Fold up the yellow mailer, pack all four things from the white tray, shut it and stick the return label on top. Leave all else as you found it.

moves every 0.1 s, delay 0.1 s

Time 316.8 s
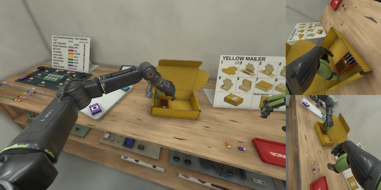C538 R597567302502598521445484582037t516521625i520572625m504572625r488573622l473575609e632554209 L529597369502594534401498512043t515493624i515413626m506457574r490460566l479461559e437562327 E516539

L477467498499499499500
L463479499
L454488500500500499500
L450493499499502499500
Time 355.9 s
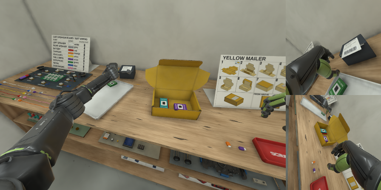C538 R597566302502598521445484582037t516521625i520572625m504572625r488573622l473575609e632554209 L446602441486581557518558421030t515484625i515423626m506457575r490460566l479461560e430575323 E516539

L499514499
L499511499
L500506499
hold
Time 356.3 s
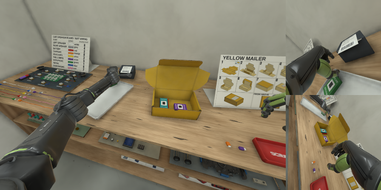C538 R597566302502598521445484582037t516521625i520572625m504572625r488573622l473575609e632554209 L446608441486581557520559421030t515484625i515423626m506457575r490460566l479461560e432578323 E516539

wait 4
L499498499
hold
hold
L499499499500500499500
hold
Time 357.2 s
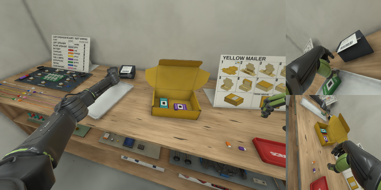C538 R597566302502598521445484582037t516521625i520572625m504572625r488573622l473575609e632554209 L446609441486581557520559421030t515484625i515423626m506457575r490460566l479461560e432578323 E516539

L499500499
L499501499
L500502499
L500503499
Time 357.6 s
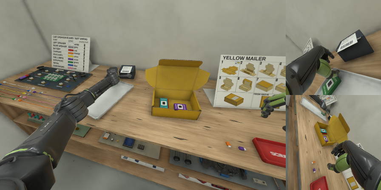C538 R597566302502598521445484582037t516521625i520572625m504572625r488573622l473575609e632554209 L446609441487581557520558421030t515484625i515423626m506457575r490460566l479461560e432578323 E516539

L499503499
L499502499
L500501499
hold
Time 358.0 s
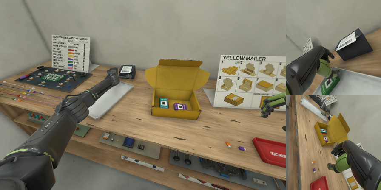C538 R597566302502598521445484582037t516521625i520572625m504572625r488573622l473575609e632554209 L446611441487581557520558421030t515484625i515423626m506457575r490460566l479461560e432579323 E516539

hold
L499499499
hold
L498499499
L497499499500499501500
L495499497
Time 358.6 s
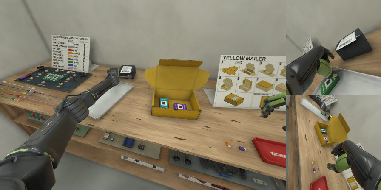C538 R597566302502598521445484582037t516521625i520572625m504572625r488573622l473575609e632554209 L446611441487581557520558421030t515484625i515423626m506457575r490460566l479461560e432579323 E516539

L493499494
L493499493
hold
hold
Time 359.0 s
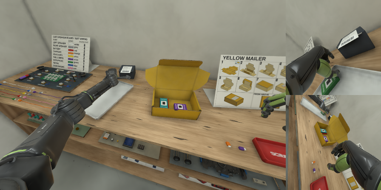C538 R597566302502598521445484582037t516521625i520572625m504572625r488573622l473575609e633554209 L444611439486581557520559421029t515484625i515423626m506457575r490460566l479461560e429580322 E516539

hold
hold
L499487498500501501500t500505500i500494500e494492501
L499476496499503503500t500514500i500485500
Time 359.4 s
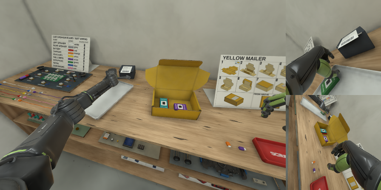C538 R597566302502598521445484582037t516521625i520572625m504572625r488573622l473575609e632554209 L444611439486581557520558421030t515484625i515423626m506457575r490460566l479461560e429580321 E516539

L499479494497506507500
L500489492494509512500
L499494491493510514500
L499495490494511514500
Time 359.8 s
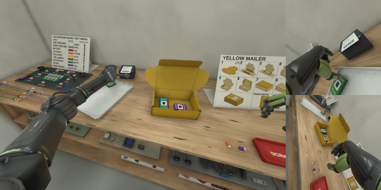C538 R597566302502598521445484582037t516521625i520572625m504572625r488573622l473575609e633554209 L443604437480582553503555417050t515498625i515408626m506457575r490460566l479461560e423575321 E516539

L499495490494511514500
L499495490493511514500
L500495491493511514500
L500495491493511514500
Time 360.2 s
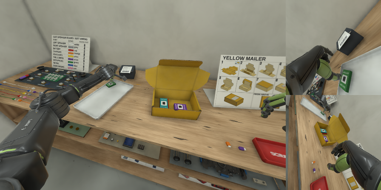C538 R597566302502598521445484582037t516521625i520572625m504572625r488573622l473575609e633554209 L443602432470582549475543413051t515498624i515408626m506457575r490460566l479461560e417570320 E516539

L499494491493511514500
L499495490494511514500
L499495490494511514500
L499495491493511514500
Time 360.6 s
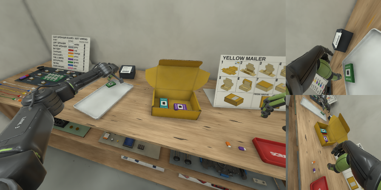C538 R597566302502598521445484582037t516521625i520572625m504572625r488573622l473575609e633554209 L442600429461579547455529415051t515498625i515408626m506457575r490460566l479461560e414567319 E516539

L500496491493510514500
L500496491494510514500
L499495490493511514500
L499495491494510513500e499488501
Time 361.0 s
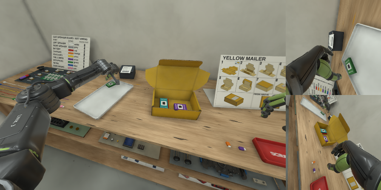C538 R597566302502598521445484582037t516521625i520572625m504572625r488573622l473575609e633554209 L442598425452574546438508422051t515498625i515408626m506457575r490460566l479461560e413563319 E516539

L499497494496506508500
hold
hold
hold
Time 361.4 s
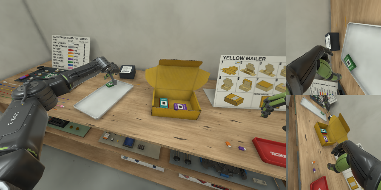C538 R597566302502598521445484582037t516521625i520572625m504572625r488573622l473575609e633554209 L442597423448572546432498427051t515498625i515408626m506457575r490460566l479461560e412559319 E516539

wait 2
L493518504500502499500t500504500i500496500
L487537509500503499500
L488536507500502499500
L495524502
